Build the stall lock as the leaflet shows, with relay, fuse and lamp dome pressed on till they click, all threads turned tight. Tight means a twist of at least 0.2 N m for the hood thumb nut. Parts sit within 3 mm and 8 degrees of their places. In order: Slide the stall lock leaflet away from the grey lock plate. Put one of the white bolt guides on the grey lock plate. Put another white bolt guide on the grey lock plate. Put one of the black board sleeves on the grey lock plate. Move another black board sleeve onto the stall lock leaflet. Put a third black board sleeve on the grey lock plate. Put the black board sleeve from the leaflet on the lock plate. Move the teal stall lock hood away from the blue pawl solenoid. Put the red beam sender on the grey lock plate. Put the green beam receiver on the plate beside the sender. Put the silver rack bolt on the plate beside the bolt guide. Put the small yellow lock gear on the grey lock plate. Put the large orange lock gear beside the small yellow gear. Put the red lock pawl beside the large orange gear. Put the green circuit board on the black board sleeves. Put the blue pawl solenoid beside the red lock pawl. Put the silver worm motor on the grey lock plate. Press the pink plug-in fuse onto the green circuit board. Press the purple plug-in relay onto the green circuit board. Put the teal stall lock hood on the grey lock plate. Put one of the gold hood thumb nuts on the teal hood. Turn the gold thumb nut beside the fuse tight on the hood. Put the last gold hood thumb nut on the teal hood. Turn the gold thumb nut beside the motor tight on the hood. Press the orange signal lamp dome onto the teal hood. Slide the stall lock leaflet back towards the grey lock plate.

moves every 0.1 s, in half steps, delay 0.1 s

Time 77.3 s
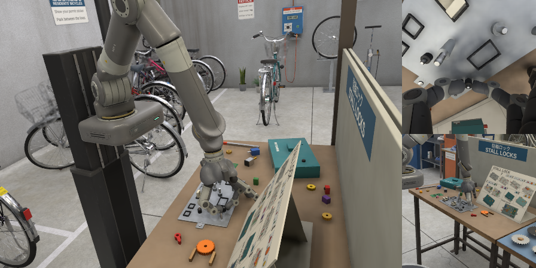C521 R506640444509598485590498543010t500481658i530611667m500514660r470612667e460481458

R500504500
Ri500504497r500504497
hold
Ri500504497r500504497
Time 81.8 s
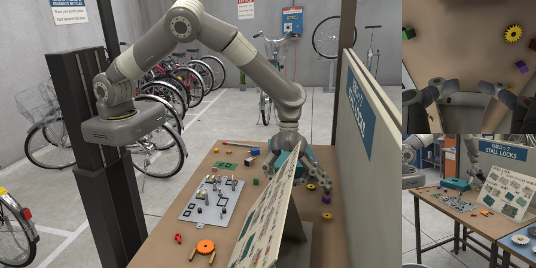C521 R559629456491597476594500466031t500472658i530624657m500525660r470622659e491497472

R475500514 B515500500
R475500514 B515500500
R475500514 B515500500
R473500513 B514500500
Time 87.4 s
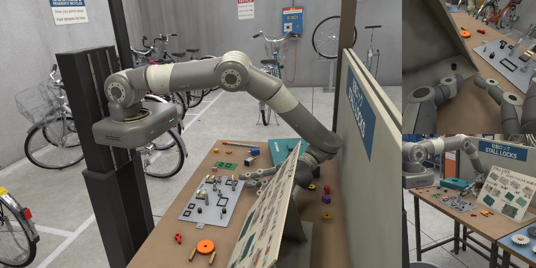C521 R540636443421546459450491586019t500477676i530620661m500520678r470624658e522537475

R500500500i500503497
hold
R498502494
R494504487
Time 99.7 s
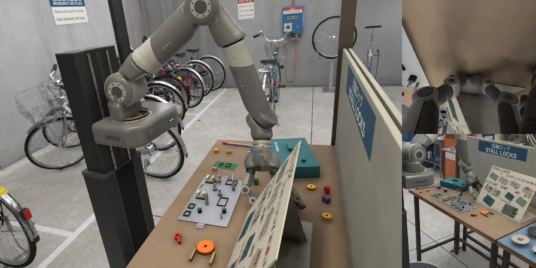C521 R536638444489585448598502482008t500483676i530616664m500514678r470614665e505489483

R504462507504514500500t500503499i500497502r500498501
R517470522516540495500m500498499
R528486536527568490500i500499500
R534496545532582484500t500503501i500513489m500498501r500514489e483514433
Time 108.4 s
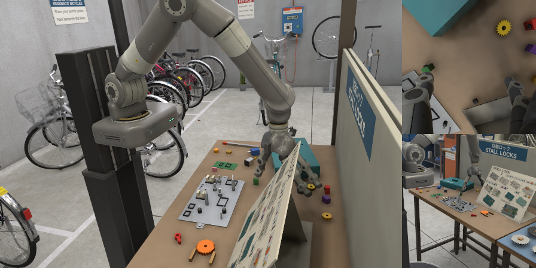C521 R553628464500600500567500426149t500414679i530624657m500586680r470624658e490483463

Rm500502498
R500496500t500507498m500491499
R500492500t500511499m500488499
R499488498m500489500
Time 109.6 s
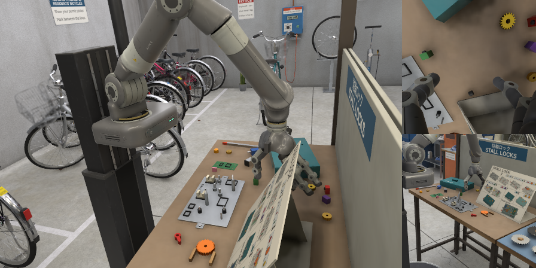C521 R550626459498600496576499435102t500431676i530625657m500556678r470623658e488482463

R483512478493480504500t500509499m500488494
R482512476493480504500t500509500m500488489
R482512476493478504500t500510500m500487483
R482512476492478503500t500510500m500489487
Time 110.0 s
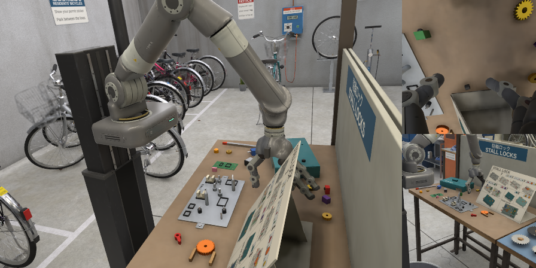C521 R547629454496599491585499448076t500441676i530625657m500540670r470623658e489482463

R483512478492480503500t500510499m500490493
R483510478492482503500t500512492m500490498
R486510478494482502500t500512488m500489500
R487510480494482502500t500513484m500495500
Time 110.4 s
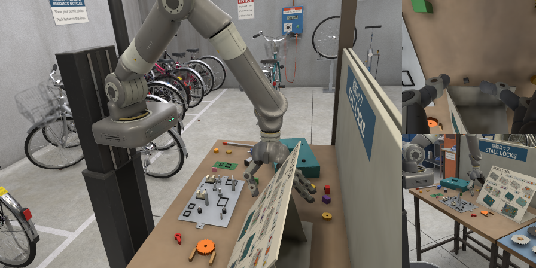C521 R543632449496599485592498462050t500454672i530625657m500527660r470623658e489483463

R486508483494486502500t500512488m500496500e499502498
R490508488496488500500t500509493
R491508489496490500500t500507498
R495510492496492500500t500505500
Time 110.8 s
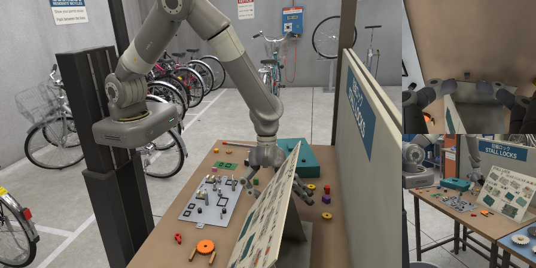C521 R540634445497598481596498472031t500468657i530625657m500522660r470623658e489483462

R498512497t500505501
R499512498t500503500m500499500
R500510500t500507498i500497503m500491496r500499500
R500506500t500504500i500500499m500499500r500501499
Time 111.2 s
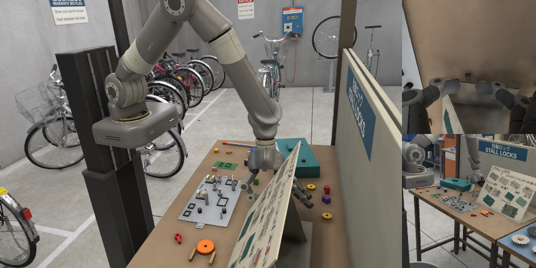C521 R540636444497598479597498475026t500473658i530625657m500521660r470623658e491484463

Rt500505498i500498502m500493497r500501499
Rt500501501i500501499m500504502r500505496
Ri500504496
Ri500503497m500505502
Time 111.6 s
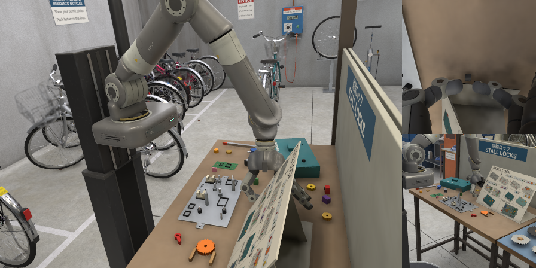C521 R540637444497598479597497475017t500477657i530622659m500517659r470623659e491484463

R500504500t500498500i500503497m500504501
R499508498496500500500
R500512496494500502500i500504496
R498514497494500502500
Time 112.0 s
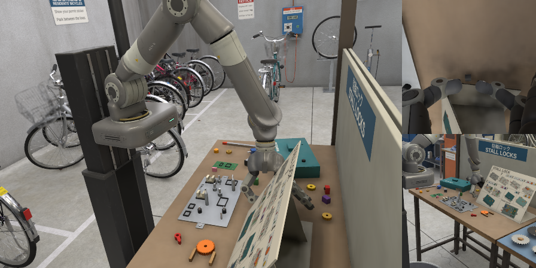C521 R540638444497597477597497475023t500476658i530622660m500522660r470625657e492485464

R497516495494500502500
R497516495
R500514496
R499510498
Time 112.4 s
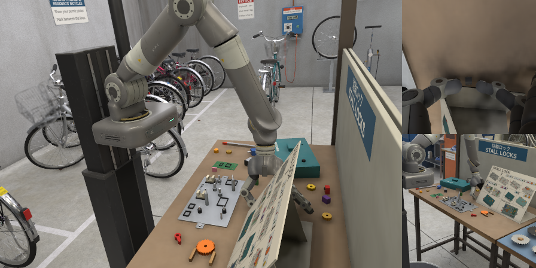C521 R539641443496597474597497475024t500475658i530622659m500522660r470625657e496487466

R500506500
R501504502
Ri500505495
R500502500
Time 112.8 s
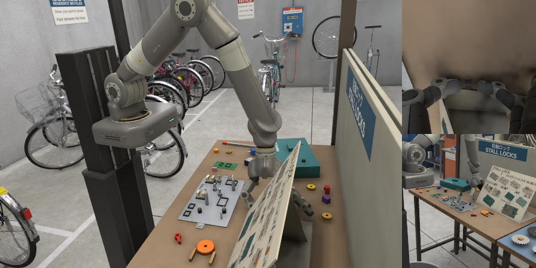C521 R539643443496597474597497475024t500475658i530622659m500522660r470625657e497488466

R500502500500500500500i500506495
hold
Rt500501501i500502497m500499500
Rt500505501i500499501m500495500
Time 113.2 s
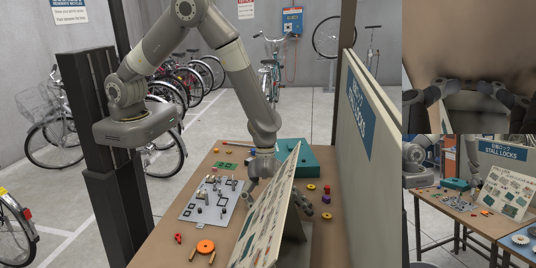C521 R539643443497597474597497475024t500475657i530626655m500522660r470625657e497488466

hold
Rt500504500m500495500
R499502498t500503500m500495500
Rt500503500m500495500
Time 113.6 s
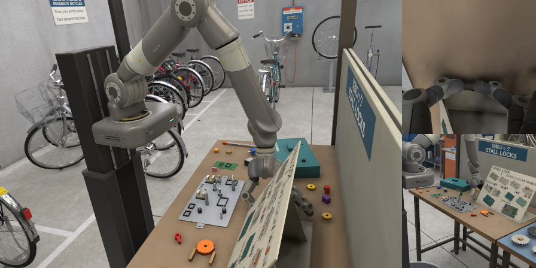C521 R539643443496597474597497475015t500479658i530626656m500518660r470625657e497488466

Rt500503500m500495500
Rt500500501m500498500
Rt500500499i500498501m500497498r500498502
Ri500495505m500496498r500494505
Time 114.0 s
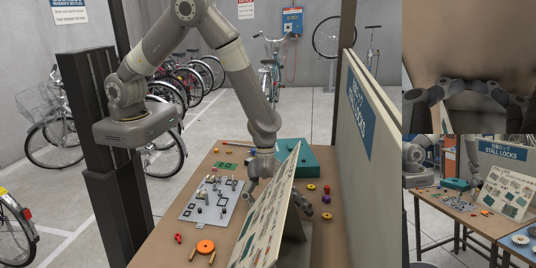C521 R539643442496597474597497475009t500481658i530625657m500514661r470625657e497488466

Rt500502499i500493506m500495498r500493506
Ri500492506r500493506
Ri500492506r500492506
Ri500492506
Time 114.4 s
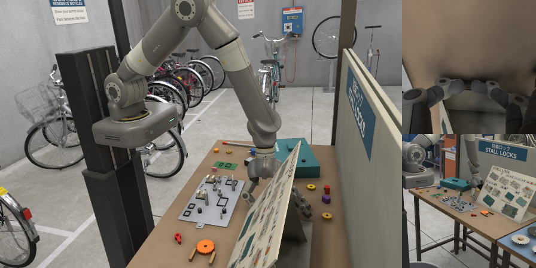C521 R539643442497597474597496475008t500481657i530621660m500513660r470618663e497488466

Ri500492506r500497502
Rr500496503
Ri500492506r500495503
hold
hold
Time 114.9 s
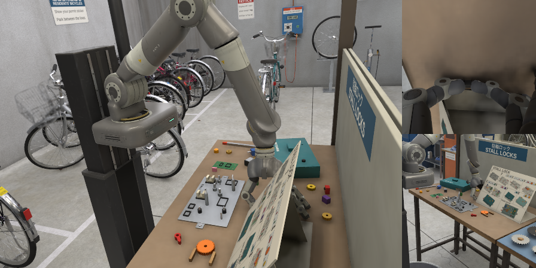C521 R540643442498597474597496475008t500481658i530619661m500513660r470611668e497488466

Ri500492506r500497501
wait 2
Ri500503497r500504498
Rr500504498
hold
Ri500503497r500503498
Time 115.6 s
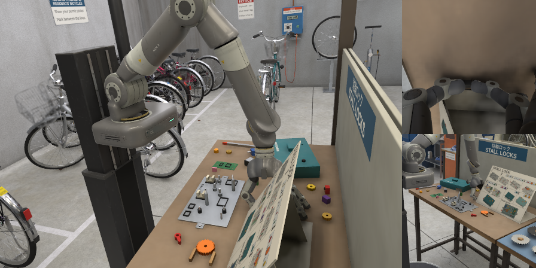C521 R539643442497597474597496475008t500481658i530621660m500513660r470608669e497488466

Ri500502498m500496498r500503498
Ri500501500r500503498
Ri500499501r500503498
hold
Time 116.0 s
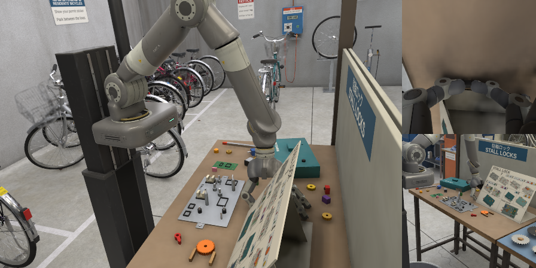C521 R539643442497597474597497475008t500481657i530623657m500513660r470611667e497488466

hold
R500498500
R501494502
R502490503
R503490508502498499500
